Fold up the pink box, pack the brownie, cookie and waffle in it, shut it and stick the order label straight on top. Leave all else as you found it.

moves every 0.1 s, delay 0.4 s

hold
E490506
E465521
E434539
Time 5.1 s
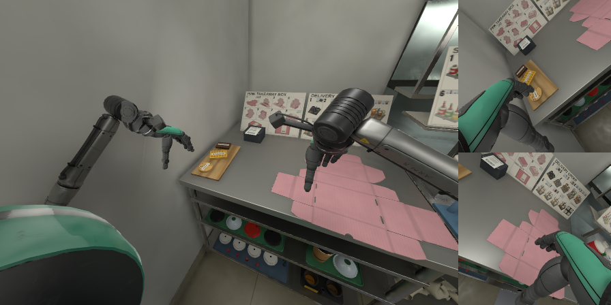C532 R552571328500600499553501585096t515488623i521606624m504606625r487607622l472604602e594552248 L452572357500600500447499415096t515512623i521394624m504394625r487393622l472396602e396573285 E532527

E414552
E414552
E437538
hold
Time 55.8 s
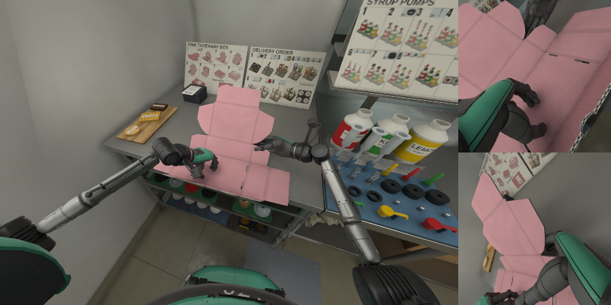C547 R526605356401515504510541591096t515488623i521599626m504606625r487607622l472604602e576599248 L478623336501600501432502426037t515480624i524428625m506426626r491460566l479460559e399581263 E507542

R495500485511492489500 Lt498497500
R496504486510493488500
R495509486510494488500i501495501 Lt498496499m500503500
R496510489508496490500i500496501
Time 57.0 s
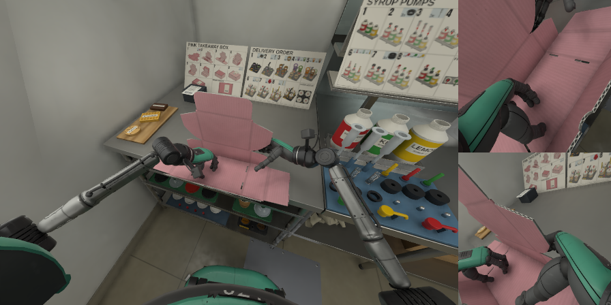C547 R522604339414550492495507600096t515488623i522597626m504606625r487607622l472604602e585599239 L478623336501600501432501426037t515479624i524428625m506426626r491460566l479460559e399581263 E507542

hold
Ri499498500 Lt499497500m500501500
Lm500500501
Lt499497501m500499501
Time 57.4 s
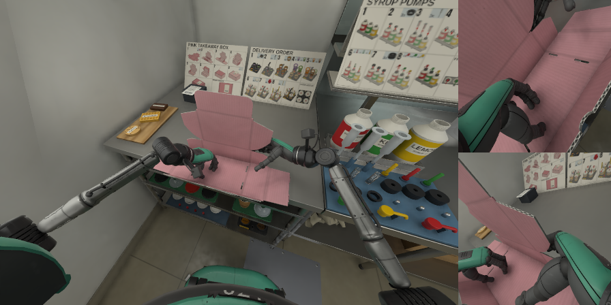C547 R522604340413550492495507600096t515488623i521598626m504606625r487607622l472604602e585599239 L478623336501600500432501426033t515478624i524428625m506431625r491460566l479460559e399581263 E507542

Ri500496501 Lm500498501
Ri500495501 Li500501501
Lm500497501
Ri499495501 Lm500496501
Lt499498499
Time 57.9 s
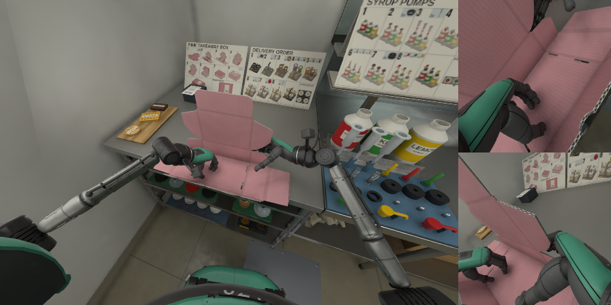C547 R522604340414550492495507600096t515488623i521599626m504606625r487607622l472604602e585599239 L478623336501600500432501426033t515478624i524428625m506432625r491460566l479460559e399581264 E507542

Lm500496500
Ri500495501
hold
Rt500504501i500495502m500499500r500499500l500499500
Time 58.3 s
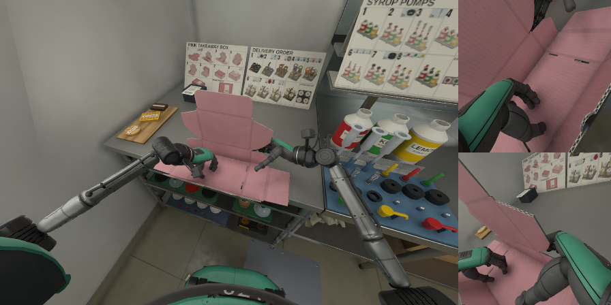C547 R522604340414550492495507600096t515488623i521598626m504606625r487607622l472604602e585599239 L478623336501600500432501426033t515478625i524428626m506430625r491460566l479460559e399581264 E507542

R499511503501500495500t500513502i500501500m500493500r500493500l500495503 Lt499498500
R497523505503500488500t500516502i500504499m500488500r500488500l500492504
R496526506505503486500t500507501i500505499m500488500r500488500 Lm500501501
R495522505506508487500t500504500m500490500r500495500l501493503 Li500500499m500501500
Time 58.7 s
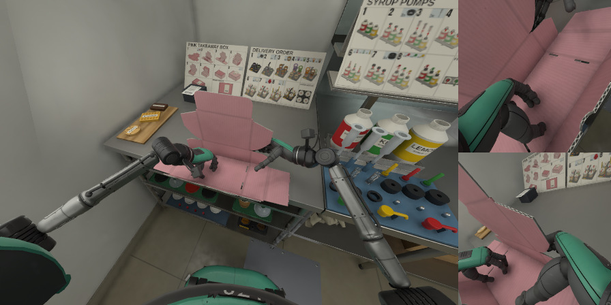C547 R522604340414550492495507600096t515488623i520597626m504606625r487607622l472604602e585599239 L478623336501600500432501426035t515478624i524429626m506427625r491460566l479460559e399581263 E507542

R494518503506511488500i500498500m500501500r500499500l501498501 Lm500501500
R494514503507513489500t500514500i500491502m500499500 Lm500501500
R494511503507513490500t501528498i500484503m500496500
R493509503506514490500t501524498 Lm500502501
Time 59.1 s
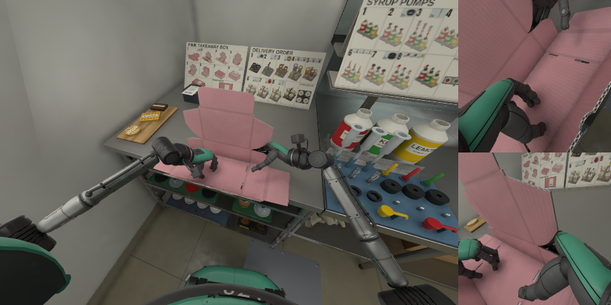C547 R522611341421561496497503600082t515502625i521602625m504596625r488595622l472597606e585599239 L478623336501600500432501426035t515478624i524429626m506427625r491460566l479460559e399581263 E507542

R493508502505515490500t500489500i500497499m500497500r500496500l500497501e470510486
R492508502505515491500i501502497e473508488 Li500500501
R491507501505514491500i501502497e474506490 Lm500503501
R491506501505514490500i501499497e473505491
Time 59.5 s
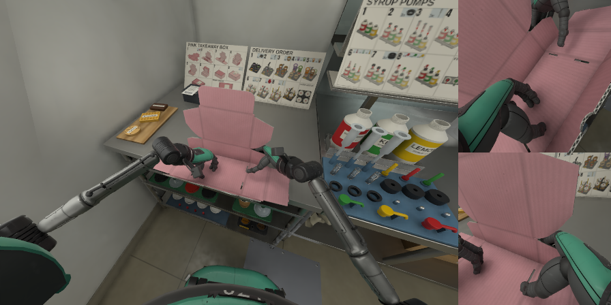C547 R520617342433573516514492599064t515515625i521595627m504593625r488594622l473595607e579602233 L478623336500600500432500426035t515478624i524428625m506427625r491460566l479460559e399581264 E507542

R492503501504510493500i501497499e479503495
R494502502502505496500e488502498
Rl500497501 Li500498500
Rl500499501 Lt499496499
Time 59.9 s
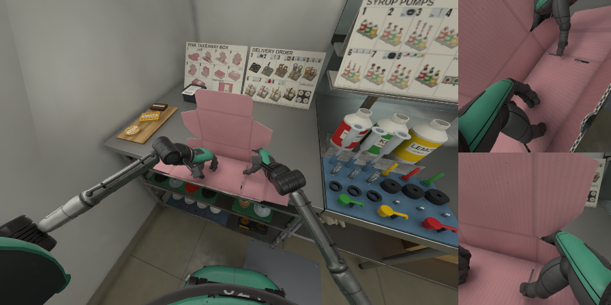C547 R518619343449579534534481592069t515506625i521591625m504590625r488590622l473592608e569605228 L477623336500600500432501426035t515479625i524429625m506428625r491460566l479460559e399581264 E507542

Ri501497501
R497501502l500501500
Ri501497502 Li501497501
R497504502 Lm500501501
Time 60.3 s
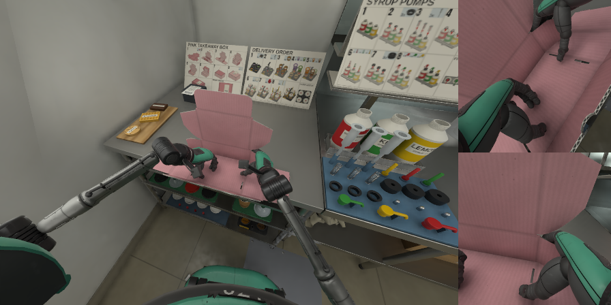C547 R517620343457580542542476588070t515505625i521590624m504590625r488590622l473591608e564606226 L477623336501600501432501426035t515479625i523430625m506428625r491460566l479460559e399581263 E507542

R496508502e502499502 Lt499495500
R496511502e505499503
R496514502e504499503 Li500498500
R496515502e501500502
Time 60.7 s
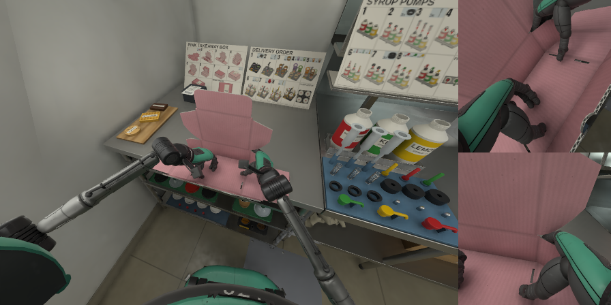C547 R517620343457580542542476588070t515505625i521590625m504590625r488590622l472591608e564606226 L477623336501600501432501426035t515479624i523429625m506428625r491460566l479460559e398581263 E507542

Re497501500
R496514503t496497499 Lm501502500
Ri500496501 Lt500497500
Rt495497499 Li500500499
